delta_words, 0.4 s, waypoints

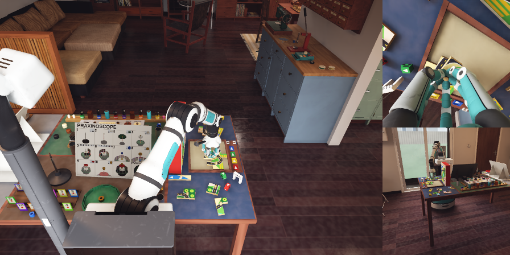R 135 1022 1090, 1 100 0, 44 -1 90, 6, tips 0 -11 146, 10 -3 146, 6 9 147, -7 9 146, -11 -3 147. Base. Camera 1880, 1 60 80, 100 -2 0

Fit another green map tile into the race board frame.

R left 14 down 30 away 25 ccw 9 close 6t500512493i482506488m489485487r511485489l519506488 B500500500
